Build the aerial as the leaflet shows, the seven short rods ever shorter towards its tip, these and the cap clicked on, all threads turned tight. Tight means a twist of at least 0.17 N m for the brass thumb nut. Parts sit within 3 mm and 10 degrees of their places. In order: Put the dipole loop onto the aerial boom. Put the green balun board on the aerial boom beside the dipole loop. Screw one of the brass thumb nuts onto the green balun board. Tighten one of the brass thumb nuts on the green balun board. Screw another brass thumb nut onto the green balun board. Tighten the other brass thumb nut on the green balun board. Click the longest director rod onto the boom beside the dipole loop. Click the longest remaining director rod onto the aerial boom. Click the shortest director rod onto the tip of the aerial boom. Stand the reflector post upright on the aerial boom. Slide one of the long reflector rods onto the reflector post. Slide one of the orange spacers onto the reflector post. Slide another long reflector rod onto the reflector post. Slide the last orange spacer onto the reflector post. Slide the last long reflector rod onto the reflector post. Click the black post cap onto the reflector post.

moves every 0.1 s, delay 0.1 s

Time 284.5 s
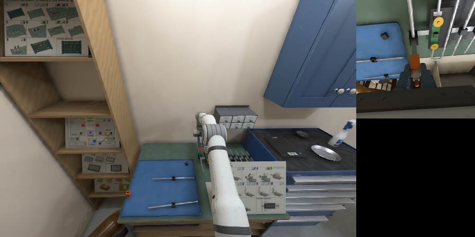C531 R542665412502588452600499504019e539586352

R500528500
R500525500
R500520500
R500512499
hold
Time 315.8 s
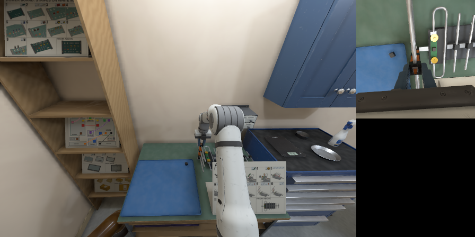C531 R541658412500600500600500503023e540554331

hold
hold
R500500500500500500510
R500500500500500500507
hold
hold
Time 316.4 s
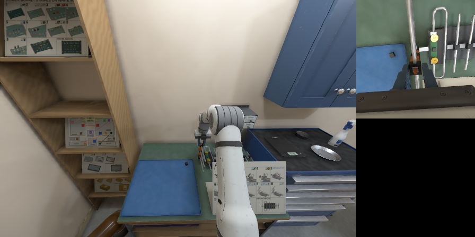C531 R541658412500600500600500503030e540554332

R500492500
R500480500
R494470498500498500500
R483468496500495500500
R468478493500489500500
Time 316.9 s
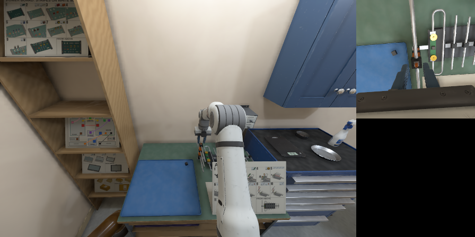C531 R538648412500600500600500506030e538551328

R453494490500484500500
R449510489500483500500
R456520490500486500500
R470528493500490500500
R482533496500493500500
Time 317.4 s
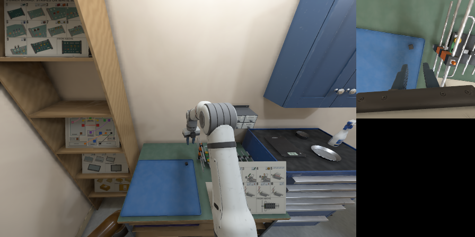C531 R518653407500600500595500530030e529550327

R490538498
R496542499
R499545499
R500546499
R500546499
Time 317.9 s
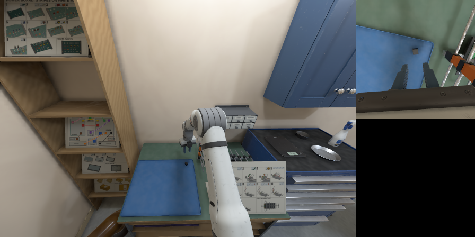C531 R515674406500600500594500533030e526559335

R500545500
R501540500
R500532500
R500520499
R500509499
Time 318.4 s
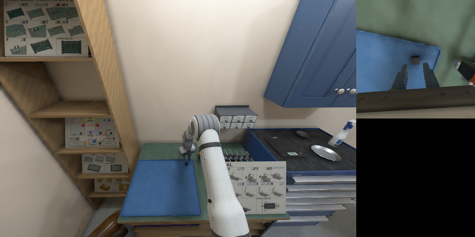C531 R515692407500600500594500533030e525567341

hold
hold
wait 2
R500508499
R500515498
R500519498
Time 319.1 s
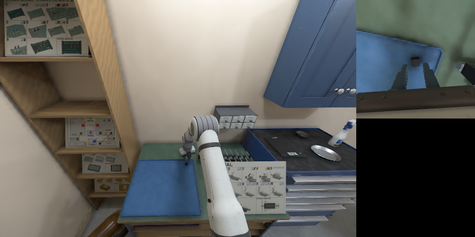C531 R515695406500600500594500533030e525569342

R500517499
R500515500
R500513500
R500508499
hold
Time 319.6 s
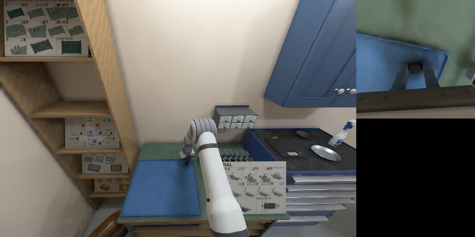C531 R515703406500600500594500533030e525575345

hold
hold
hold
R500500500500500500470
hold
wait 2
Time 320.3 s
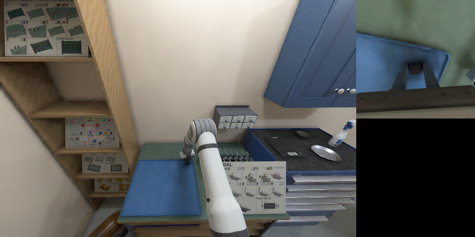C531 R515703406500600500594500533027e525575346

hold
hold
R500492500
R500479500
R500461500
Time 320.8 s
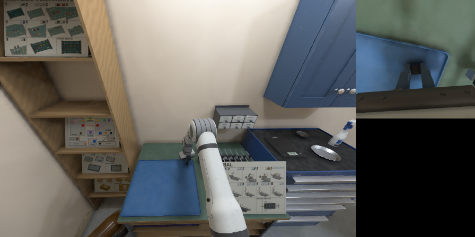C531 R515701406500600500594500533019e525574345

R500446500
R500437501
R500434500
R503435501499501500500
R509439504499503500500
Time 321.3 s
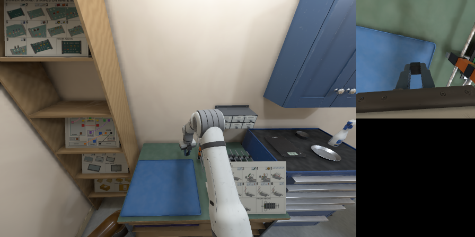C531 R515670406500600500595500533019e527556332

R520447508500508500500
R533455513500513500500
R543464516500516500500
R549470518499518500500
R541483515500515500500
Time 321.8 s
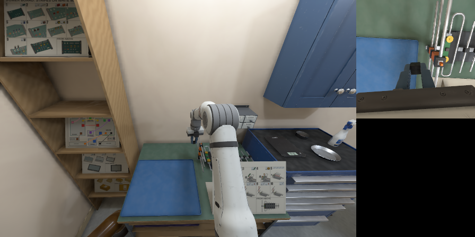C531 R530649412500600500599500514019e533551328

R525498509500509500500
R510507503500504500500
R503505501
hold
hold
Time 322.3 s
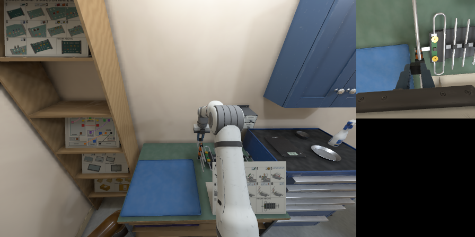C531 R539648415499600500600501502019e539553330

hold
R503502495
R506504490500500499500
R506506490
R504507495
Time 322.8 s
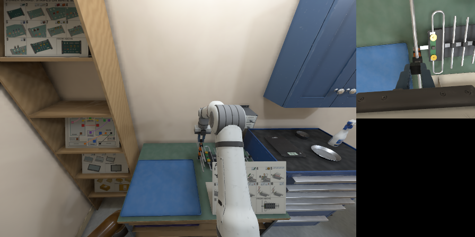C531 R540649413500600500600500502019e539552329

R502508500
R501508502
R500508501
R499509499
R500507499
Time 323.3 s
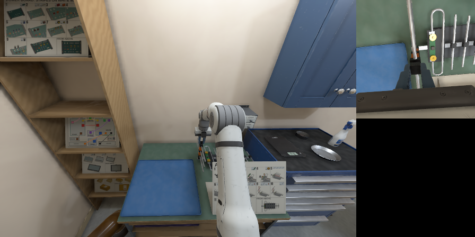C531 R541654412500600500600500502019e539553330

hold
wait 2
R500503500
R500506500
R500508499
R500510499
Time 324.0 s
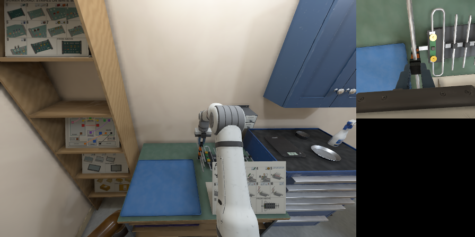C531 R541654413500600500600500502019e539553331

R501510500
R500509500
R499506500499500499500
R497502499500500497500
R495501499
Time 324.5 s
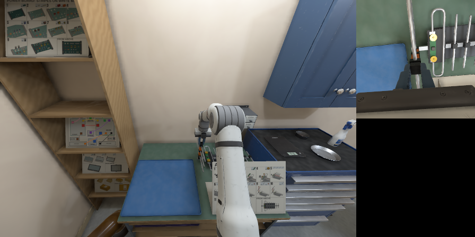C531 R541654413501600500600499502019e539553331

R494500499500499498500
R496498500
R497497500
R498497500500500500500
hold
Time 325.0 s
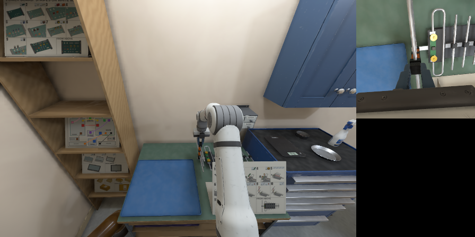C531 R540654412504600500600496503019e538553330

hold
hold
R502498500500500502500
R504500500
R505500500500500503500
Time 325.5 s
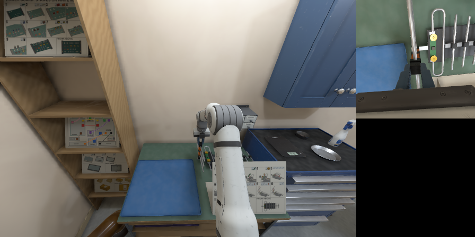C531 R540654412503600500600497503019e538553330

R504501500500500503500
R503501500
hold
hold
R500501500500500500527
hold
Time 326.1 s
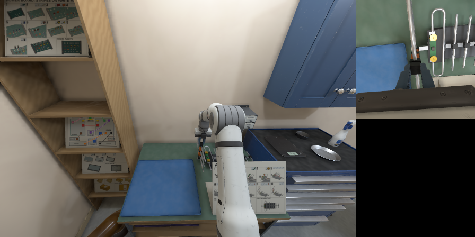C531 R541654412500600500600500503019e540553330

hold
hold
hold
hold
R500497499
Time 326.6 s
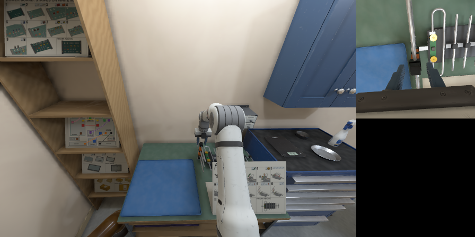C531 R541655412500600500600500503046e540553331

R500486499
R500472497
R500458490
R500452479
R501454466
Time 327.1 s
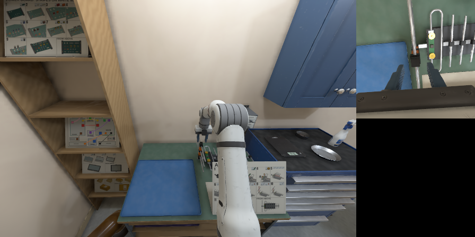C531 R541642410500600500600500503046e539546322

R501462457
R501474461
R500483472
R500492486
hold
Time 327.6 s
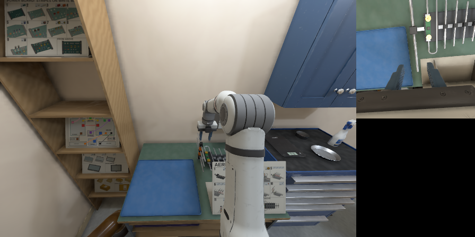C531 R542628393500600501600500503046e539535307

hold
hold
hold
hold
hold
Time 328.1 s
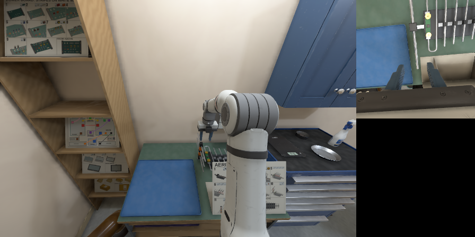C531 R542627392500600500600500503046e539535306

hold
hold
hold
hold
hold
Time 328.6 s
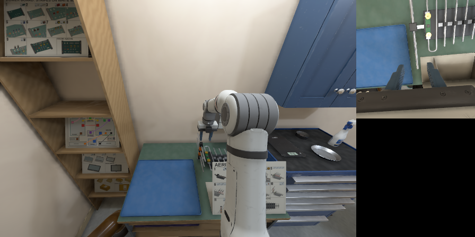C531 R542627392500600500600500503046e539535306

done
